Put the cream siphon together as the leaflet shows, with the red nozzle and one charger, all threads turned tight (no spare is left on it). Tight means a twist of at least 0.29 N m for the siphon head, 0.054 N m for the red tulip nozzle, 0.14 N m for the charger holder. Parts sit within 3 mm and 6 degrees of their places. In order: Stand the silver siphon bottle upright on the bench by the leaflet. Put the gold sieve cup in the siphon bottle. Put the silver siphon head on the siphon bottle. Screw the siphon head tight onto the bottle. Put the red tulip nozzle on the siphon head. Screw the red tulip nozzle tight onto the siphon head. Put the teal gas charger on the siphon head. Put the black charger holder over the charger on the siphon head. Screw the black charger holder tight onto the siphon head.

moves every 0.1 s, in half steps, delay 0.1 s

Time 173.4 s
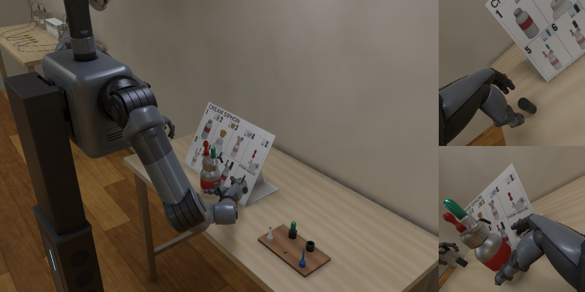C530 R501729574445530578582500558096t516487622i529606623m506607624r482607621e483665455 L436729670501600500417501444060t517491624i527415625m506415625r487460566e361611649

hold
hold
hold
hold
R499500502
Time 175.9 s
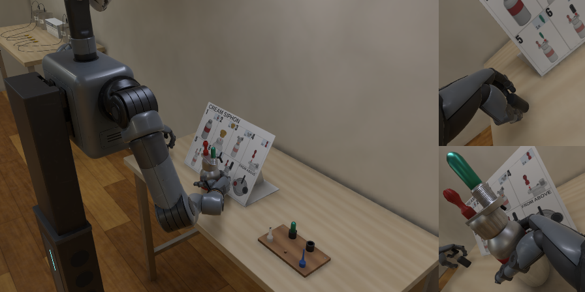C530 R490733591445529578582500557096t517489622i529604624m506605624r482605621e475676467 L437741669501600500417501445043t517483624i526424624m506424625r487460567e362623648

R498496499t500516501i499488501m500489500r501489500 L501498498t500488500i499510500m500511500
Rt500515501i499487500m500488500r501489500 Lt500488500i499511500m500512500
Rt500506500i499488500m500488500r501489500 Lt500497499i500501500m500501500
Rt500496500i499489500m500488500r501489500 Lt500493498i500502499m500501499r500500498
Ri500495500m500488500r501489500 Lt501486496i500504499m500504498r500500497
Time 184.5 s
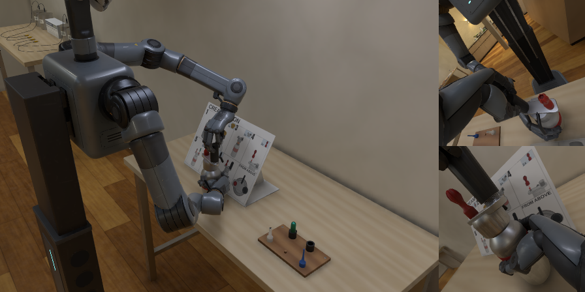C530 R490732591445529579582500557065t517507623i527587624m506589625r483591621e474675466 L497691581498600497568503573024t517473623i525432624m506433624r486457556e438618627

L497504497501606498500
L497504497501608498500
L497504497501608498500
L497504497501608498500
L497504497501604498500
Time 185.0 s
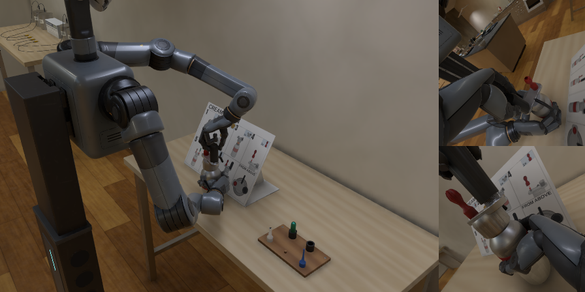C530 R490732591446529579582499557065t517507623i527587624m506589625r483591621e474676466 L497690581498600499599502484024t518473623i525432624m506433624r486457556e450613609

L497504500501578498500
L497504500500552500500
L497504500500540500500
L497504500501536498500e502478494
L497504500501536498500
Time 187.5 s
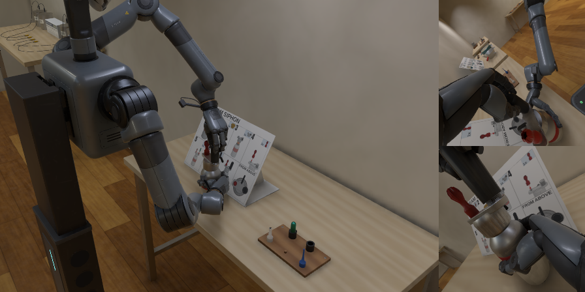C530 R490732591445529578582500557065t517507623i527587624m506589625r483591621e475675466 L497691582502600499460502592024t517473623i525432624m506433624r486457556e439571612

L496504499499524502500
hold
L494502498
L500500500500500500500
hold
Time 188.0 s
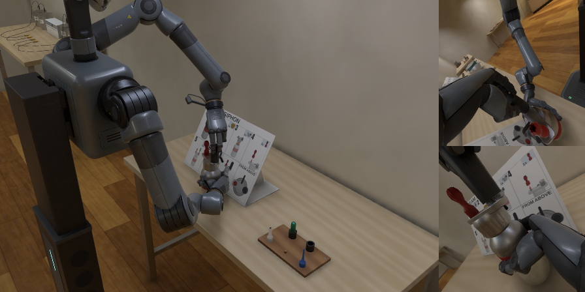C530 R490732591445529578582500557065t517507623i527587624m506589625r483591621e475676466 L497691582502600499478502598024t517473623i525432624m506433624r486457556e443574609

hold
hold
hold
L500500500500500500500
hold
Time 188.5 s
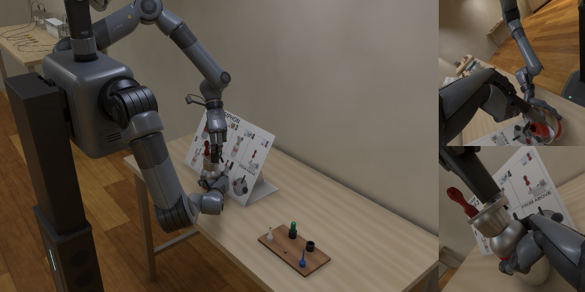C530 R490732591445529578582500557065t518507623i527587624m506589625r483591621e475675466 L497691582502600499478502598024t517473623i525432624m506433624r486457556e443574609

hold
Rt500517500m501496499
hold
Lt501492498i500505499m500504499
L497502497497500503500t500499500i500501500m500501500
L495504496t500501500i500499500m500499500
L497504497499498502500t500501500i500498500m500498500
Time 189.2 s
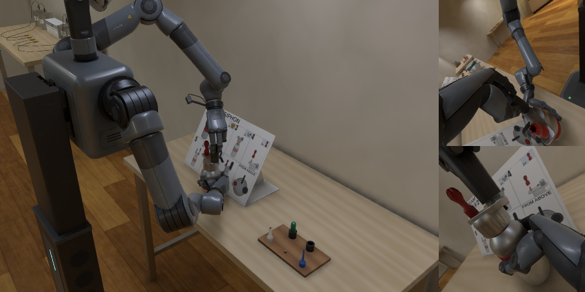C530 R490732591445529578582500557065t517506623i527587624m506589624r483591621e475675466 L497691581501600498478502598026t517474623i525432624m506433625r486457556e443574609

L498504499499494502500t500501500i500497500m500497500
L500502500499484502500t500502500i500497500m500497500
L500500500500462500500t500505500i500496500m500495500r500501503
L500500497500428500500r500502506
L500498497500402500500t501504500r500503507
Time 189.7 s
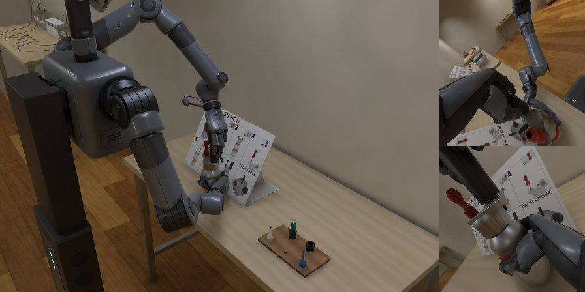C530 R490732591445529578582500557065t517506623i527587624m506589624r483591621e474676466 L497691581501600498458502591035t516479624i526428624m506428625r487458558e442573610

L498498499502394501500t501501500r500501506
L499500502500394503500r500500504
L497500503500396503500t500499500r500500503e456556594
L496500507503398503500r500500502
L499498507502396501500e504562529
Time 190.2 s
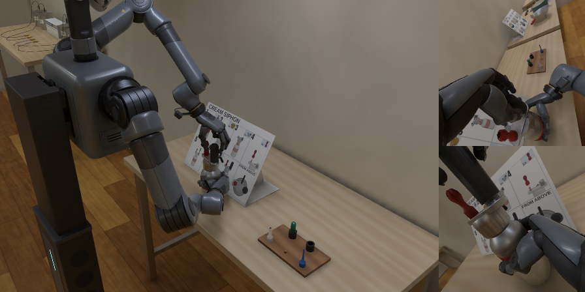C530 R490732591445529578582500557065t517506623i527587624m506589624r483591621e475675466 L496692581501600499401501516038t517481624i526426624m506426625r487460566e432575625

L503500503502392501500
L505500497503392500500
L503500497504392501500
L503502500502394501500
L503502500502392501500
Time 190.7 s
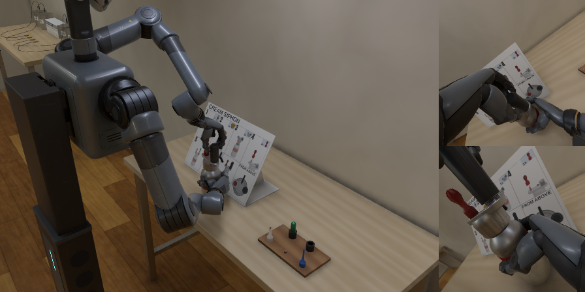C530 R490732591445529578582500557065t517506623i527587624m506589624r483591621e475675466 L496691581500600501433501426038t517481624i526426624m506426625r487460567e439589624

L502502501502392501500
L502502501502394501500
L503502500500394503500
L503500500500392503500
L500500503502392501500
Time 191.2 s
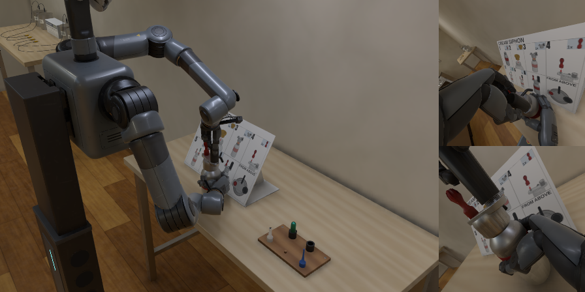C530 R490732591445529578582500557065t517506623i527587624m506589624r483591621e475675466 L497691581499600500526501404038t517481624i526426624m506426625r487460567e448603613

L500502503502394501500
L499502502502396501500e503534487
L499500502500394500500
L502500501500392500500
L500502503500392500500
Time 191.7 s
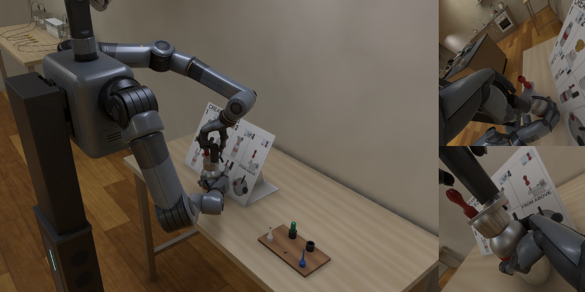C530 R490732591445529578582500557065t517506623i527587624m506589624r483591621e475675466 L497691581499600500595501470038t517481624i526426624m506426625r487460567e450614609

L499500504500394500500
L499500504502394501500
L500500503502394501500
L499500502500392500500
L499498502500392500500
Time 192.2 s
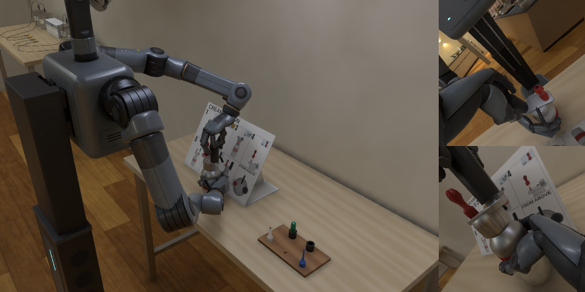C530 R490732591445529578582500557065t517506623i527587624m506589624r483591621e475675466 L497692581499600500577501564038t517481624i526426624m506426625r487460567e442623620

L499498502500392500500
L497500500501392498500
L497500500501394498500
L498498499501394498500
L500498497500410500500
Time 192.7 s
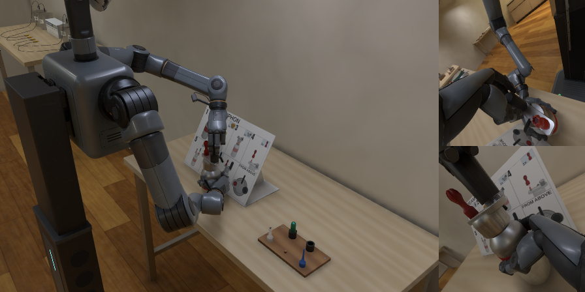C530 R490732591445529578582500557065t517506623i527587624m506589624r483591621e475675466 L497692582499600500488500599038t517481624i526426624m506426625r487460567e422626639

L498498496498450499500
L500498497500484497500
hold
hold
L498500499500502500500t500495500i500504500m500504500
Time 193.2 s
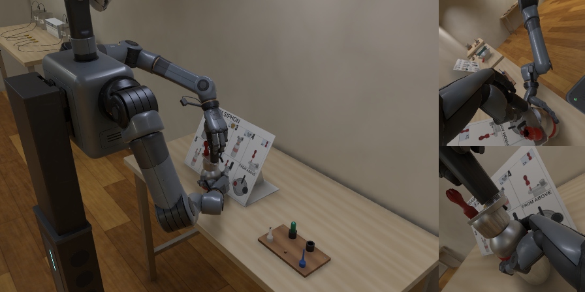C530 R490732591445529578582500557065t517506623i527587624m506589624r483591621e475675466 L497692581500600500456500590038t517481624i526426624m506426625r487460567e414623644

Lt500490500i499509500m500510500
L500500500t500497500i500501500m500501500
L500500500500502500500t500494499i500502500m500503499r500500498
Lt501489497i500504499m500504498r500500497
L499500502500504500500t501486496i499507498m500507497r500500497
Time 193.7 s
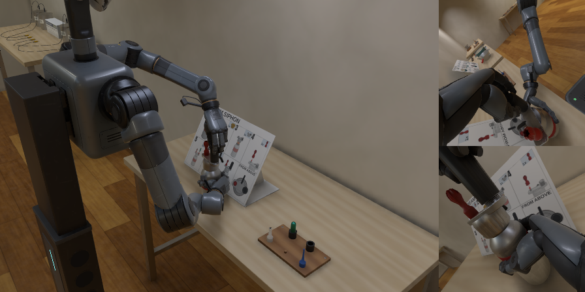C530 R490732591445529578582500557065t517506623i527587624m506589624r483591621e475675466 L497692581500600500457500590027t517474623i526430625m506430625r487460566e414623644

L499500502500516500500r500500497
L500500500500534500500t501487496i499509498m500509497r500500497
L500500500500564500500m500509498r500500497
L500500500500592500500r500500497
Rt502517499 L501500498500604497500m500508498r500500497
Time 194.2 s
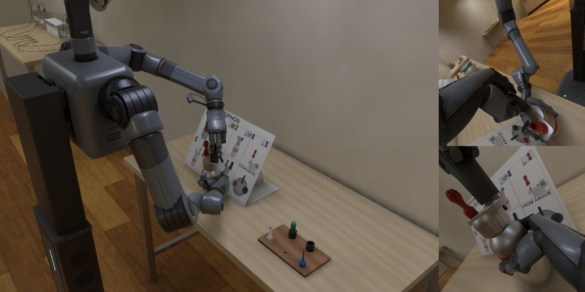C530 R490732591445529578582500557065t517506623i527587624m506589624r483591621e475675466 L496692581499600500492500600024t517472623i525431624m506431624r487460561e418626641

L501502498500608497500
L498502499500608500500t501486497r500499498
L496502499500608500500
L496502499501608498500
L498502499501608498500t501485496i500506499r500499499
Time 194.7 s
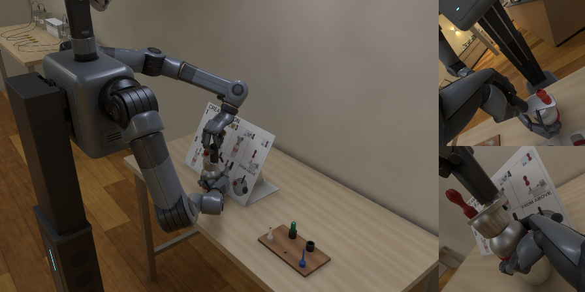C530 R490732591445529579582500557065t517507623i527587624m506589624r483591621e474675466 L497692581500600499579501561024t517473623i525433624m506432624r487459558e439625624

L498502499501606498500
L497502500501608498500
L496502499501608498500
L496504499501610498500
L497504500501610498500
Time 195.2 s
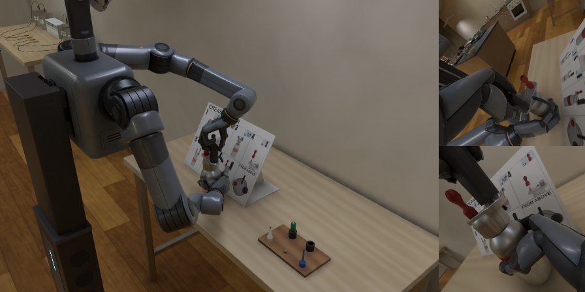C530 R490732591446529579582499557065t517507623i527587624m506589624r483591621e474675466 L497691581500600499595500468024t517473623i525433624m506432624r487458557e449617611

L497504500501608498500
L497504500500606497500
L497504500500608497500
L497504500498610499500
L496502502498610499500
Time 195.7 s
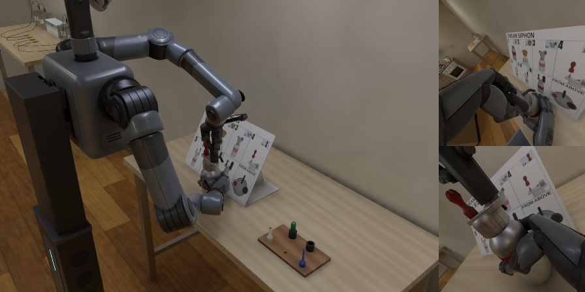C530 R490732591446529579582499557065t517507623i527587624m506589624r483591621e474675466 L497692581500600500525500403024t517473623i525433624m506432624r487458557e450604611

L496502502500608497500
L497502500500608497500
L497502500498610499500
L497502500498610499500
L497502500498608499500
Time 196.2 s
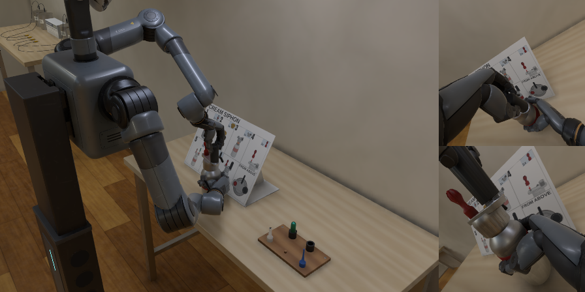C530 R490732591445529578582500557065t517507623i527587624m506589624r483591621e474675466 L497692581500600501432500427024t517473623i525432625m506432624r487458557e442590620

L496502499498608499500e449466543
L496502499496608499500
L497502497496606499500e471456507
L498504496496602499500
L499502494497594497500
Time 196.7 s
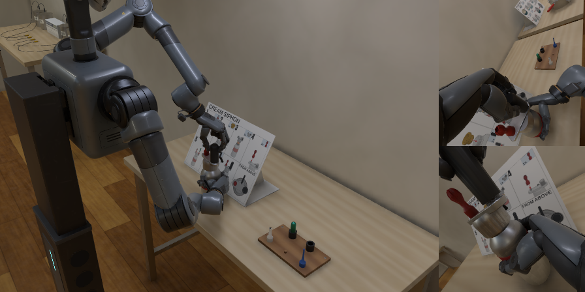C530 R490732591445529578582500557065t517507623i527587624m506589624r483591621e475675466 L497692581500600501401499515024t517473623i525432625m506432624r487458557e431580628

L502500494497596497500e549444387
L501502496497602500500
L494502498497608503500
L492502501499608502500e537530458
L490502502499580502500
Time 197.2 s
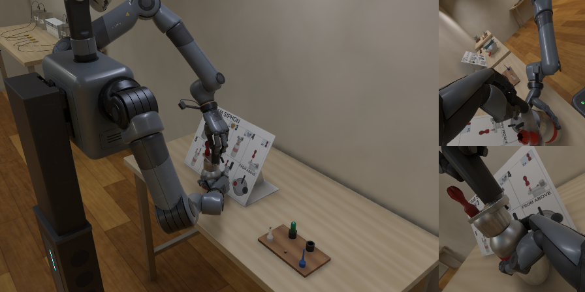C530 R490732591445529578582500557065t518507623i527587624m506589624r483591621e475676466 L498692581501600501453500588024t517473623i525432625m506432624r487458557e441570606

L493502499497538503500
Rt500517500m501496500
hold
Lt502486496m500506498r500499499
L496502499t501493498i500503499m500503499
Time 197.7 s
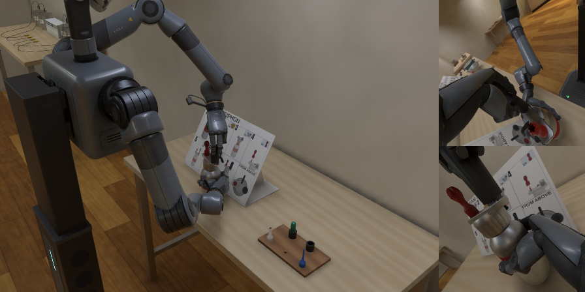C530 R490732591445529578582500557065t517506623i527586624m506589624r483591621e474676466 L497692581500600500478500598024t517473623i525432625m506432624r487458557e445574603

Lt500501500i500499500m500499500r500501500
L497502497499498502500r500501501
Lt500501500i500498500m500498500
L497502497500492500500t500501500i500497500m500498500
L498500499500484500500t500502500i500496500m500496500
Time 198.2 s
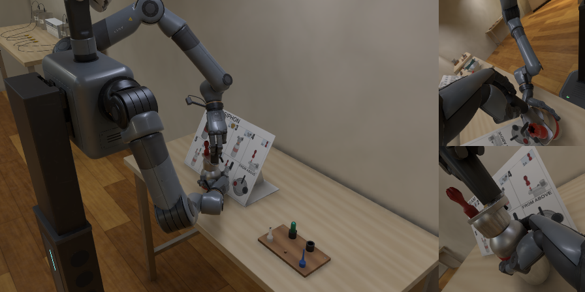C530 R490732591445529578582500557065t517506623i527586624m506589624r483591621e474676466 L497692581500600500477500597029t516476623i526431625m506430624r487458557e445574603

L498498499499456502500t500504500i500496500r500501504
L500500497499420502500t501505500m500497500r500501505
L498500499499400502500r500501505
L500498500500392500500t501503500r500501506
L499500502502398501500t500500501
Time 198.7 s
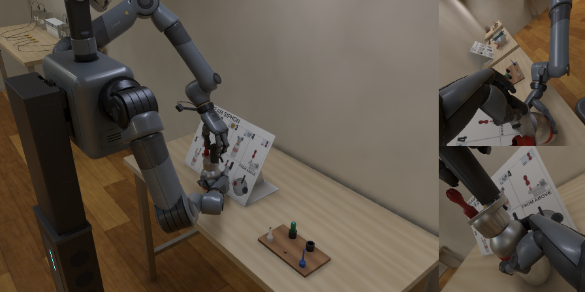C530 R490733591445529578582500557065t517507623i527587624m506589624r483591621e474676466 L497692581500600499424501565039t517481623i526426625m506426625r487459562e440569608

L496500505502406504500e449564616
L497500510500406503500e467572584
L504498508503402500500t500499500r500500501e500560534
L504498501503396500500e529546493
L503500497503392500500
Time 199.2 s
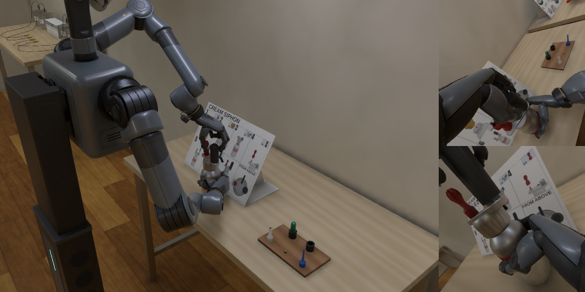C530 R490732591445530578582500557065t517507623i527587624m506589624r483591621e475675466 L496692582499600499402499480039t517481624i526426625m506426625r487460566e431582629

L503502497502392501500
L503502500502390501500
L502502501502390501500
L502502501503394503500
L503502500503394503500
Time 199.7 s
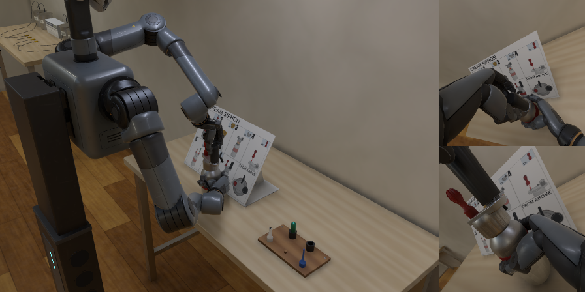C530 R490732591445529578582500557065t517507623i527587624m506589624r483591621e475676466 L496692581500600499465499406038t517481624i526426625m506426625r487460567e443594620

L501500498502394501500
L500500500502392501500
L500502503502394501500
L500502503502392501500
L499500502500394503500
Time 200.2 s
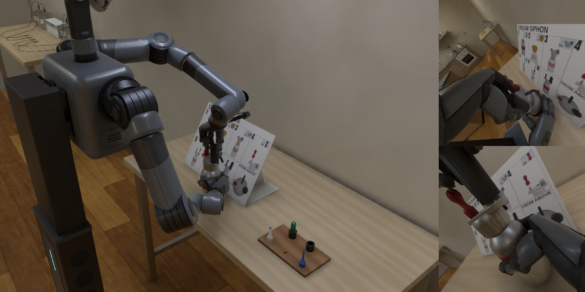C530 R490732591445529578582500557065t517507623i527587624m506589624r483591621e475676466 L497692581500600500560500420038t517481624i526426625m506426625r487460567e450608611

L500500500500394503500e499534494
L502502501502394501500
L502500501503392500500
L497500503500392500500
L499500504500394500500
